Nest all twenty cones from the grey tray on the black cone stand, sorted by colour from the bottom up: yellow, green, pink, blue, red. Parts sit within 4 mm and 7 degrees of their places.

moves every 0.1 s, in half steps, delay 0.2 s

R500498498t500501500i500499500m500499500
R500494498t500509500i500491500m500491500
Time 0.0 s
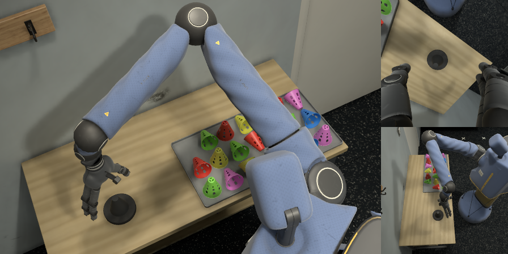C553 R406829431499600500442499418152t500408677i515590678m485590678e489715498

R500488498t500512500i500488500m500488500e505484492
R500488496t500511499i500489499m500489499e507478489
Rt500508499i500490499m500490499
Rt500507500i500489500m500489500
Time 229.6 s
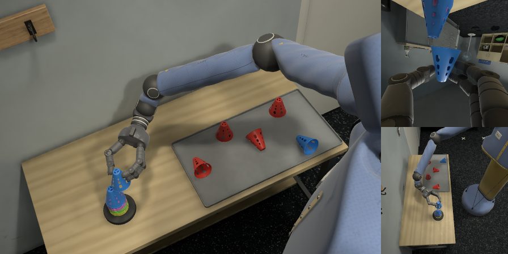C553 R411831452468512406595509469035t500468676i515531678m485520678e543762509

hold
R502498498
hold
hold
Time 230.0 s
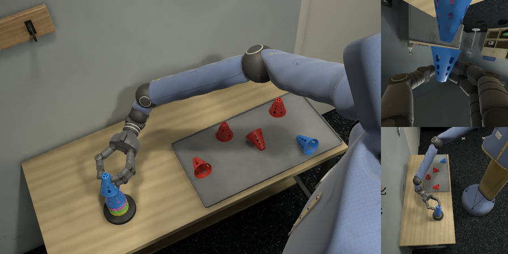C553 R404833450466509406594509467035t500468676i515531678m485520678e537765504

hold
R498518502
R495540506
R496560504
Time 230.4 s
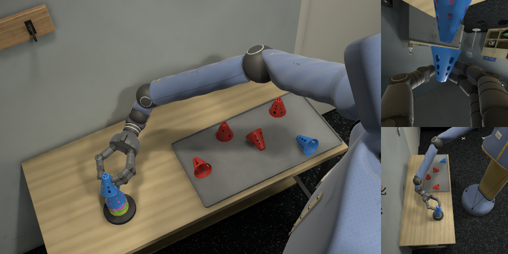C553 R404833450466509407594509466035t500468676i515531678m485520678e537765504

R498566500
R500560498
R500542496
R502532496
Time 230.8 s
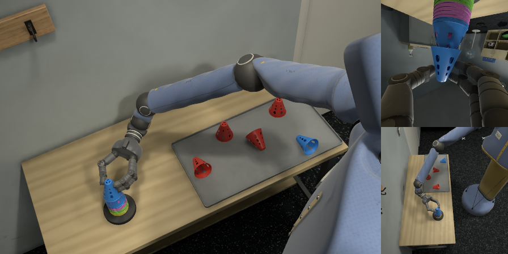C553 R404847451466508406594509467035t500468676i515531678m485520678e530768497

R502526498
R500514496
R501504494
hold
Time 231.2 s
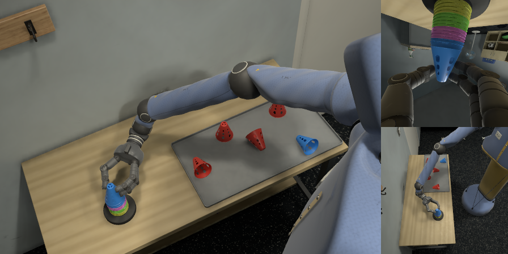C553 R404854451466508406594509466035t500468676i515531678m485520678e526770492

hold
hold
hold
hold
R502498498
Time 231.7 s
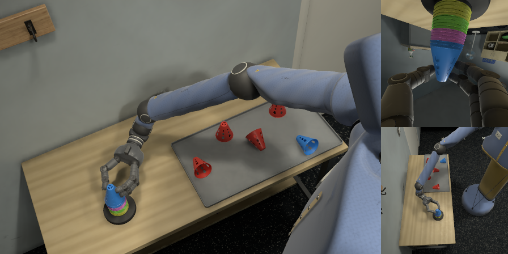C553 R404854451466509407594509466036t500468677i515531678m485520678e526771492

hold
hold
hold
hold
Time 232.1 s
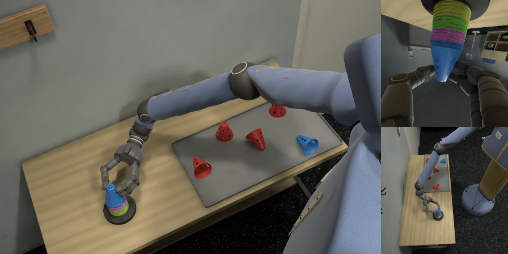C553 R404854451466509407594509466036t500467677i515531678m485520678e526771492

hold
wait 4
Rt500509498i500494499m500494499
Rt500503499i500498499m500498499
Rt500499500i500501500m500501500
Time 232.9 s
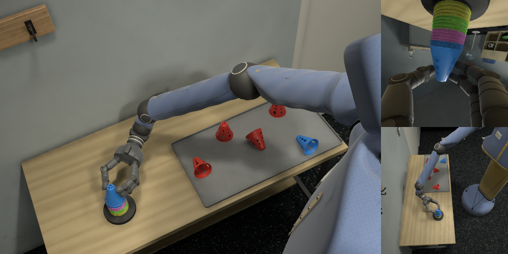C553 R404854451466509407594509466037t500467677i515532678m485521678e526771492

Rt500498500i500502500m500502500
Rt500497500i500503500m500503500
Rt500496500i500504500m500504500
Rt500493500i500507500m500514500
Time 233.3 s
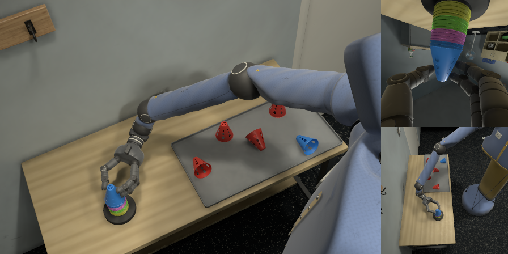C553 R404854451466509407594509466041t500465677i515534678m485523678e526771492

Rt500497500i500504500m500514500
Ri500501500
hold
hold
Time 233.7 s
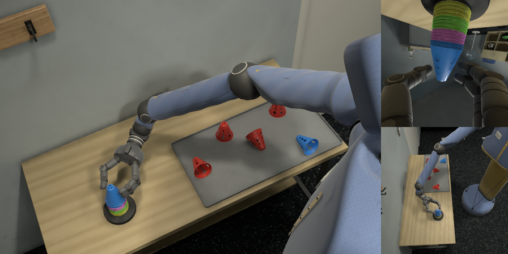C553 R404854451466509407594509466055t500460677i515539678m485535678e526771492

hold
R517480508t500502500i500499500m500498500
R538464520500500498500t500505499i500497500m500496499
R563462533501506488500t500502500i500499500m500498500e580492557
R583468533500512478500t500499500m500501500e616508561
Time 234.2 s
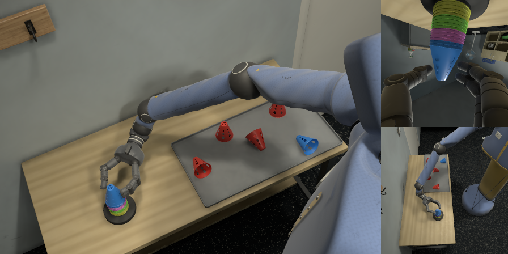C553 R405853452466509407594509466055t500461677i515538678m485538678e528770494

R591476532501516470500t500498500m500501500e635518557
R588482527502516466500t500499500
R584486525502518466500
R582490525502518466500
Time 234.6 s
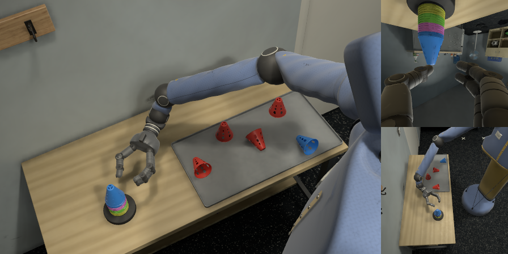C553 R418847459461514409592499460052t500462677i515537678m485536678e553771508

R586492525502518466500
R584492523502518466500
R584494523502518466500
R584496523502518466500
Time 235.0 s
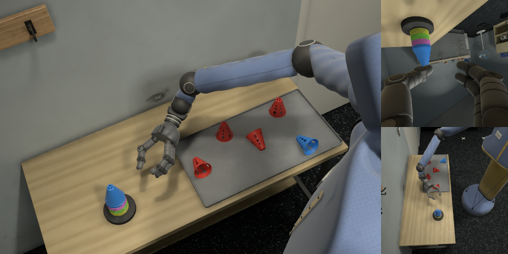C553 R435845465453527416582477447053t500462676i515537678m485536678e581773515

R584496523502518466500
R584496523502518466500
R584496523502516466500
R582498523502516466500
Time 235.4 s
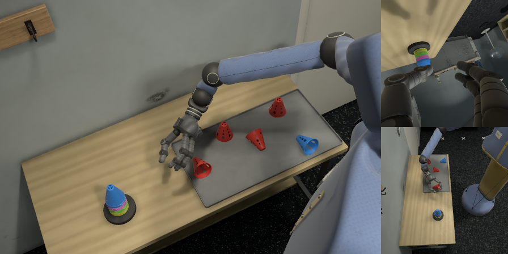C553 R456845472450542424562457435052t500462676i515537678m485536678e603769519

R582500521504518466500
R582500521504518466500
R584498523502518464500
R584500523502518464500
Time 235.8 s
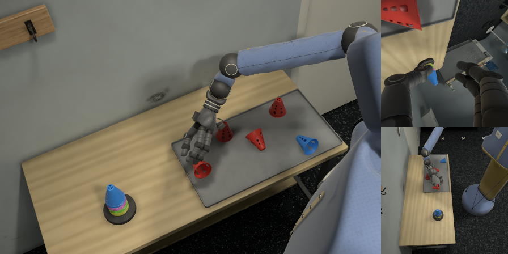C553 R474846477453556432540445427052t500462676i515537678m485536678e619762522

R580500521502518466500
R580502521502516466500
R580502521502516464500
R580502521504518464500
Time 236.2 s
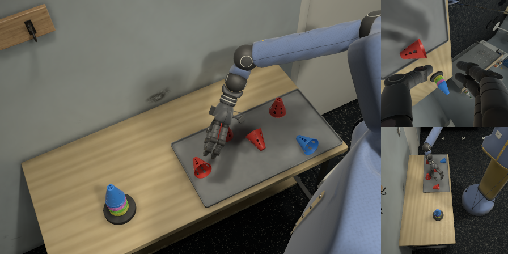C553 R492847483459568440514439422052t500462676i515537678m485536678e631754524

R580502521504518464500
R582502521502516466500
R582504523502516464500e515460510
R580504523502518464500e509462511
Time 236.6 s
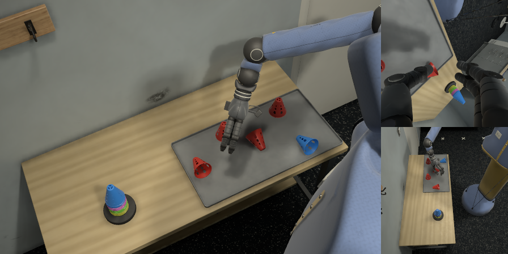C553 R509848489470579446487441420052t500462676i515537678m485536678e638746525

R580504523504518464500
R580506519502518464500
R580506521502518464500
R580508521502518464500
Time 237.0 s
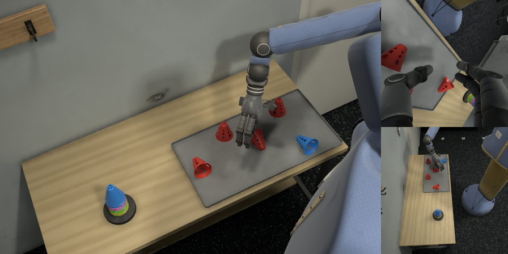C553 R527850494484585451462449423052t500462676i515537678m485536678e642739526

R580508521502516464500e495484506
R578508522502516464500e487470513
R578510524504518464500e484460516
R580512523504518464500e478462518
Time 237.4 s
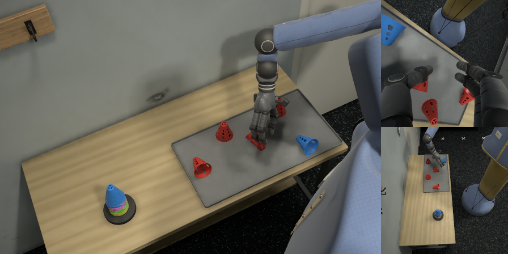C553 R545852500500588453440462430052t500462676i515537678m485536678e645735527

R580512521502518464500e476468516
R578512522502518464500e472470515
R580516523504516466500e470474515
R576520522503514468500e466476515
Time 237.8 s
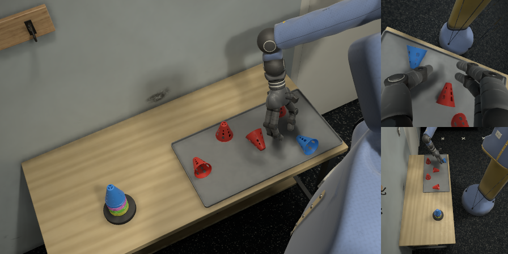C553 R562855505516587453423481439052t500462676i515537678m485536678e642726530

R564520519502510480500e479482510
R549514513501504490500e491484505
R530508505e498492502
hold
